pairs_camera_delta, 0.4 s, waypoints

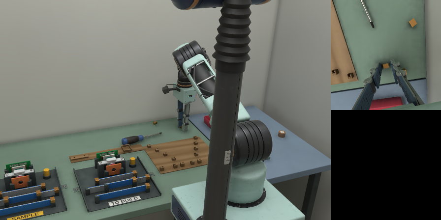R 75 62 1708, -3 90 43, -46 -39 80, 28. Base. Camera 803, 3 -90 -43

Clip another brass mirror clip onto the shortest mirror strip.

position x=+0 y=-1 z=+0 rotation rx=-0.1 ry=+0.3 rz=+0.4 grip=-28 | base forward=-1 left=+0 turn_left=+0.0
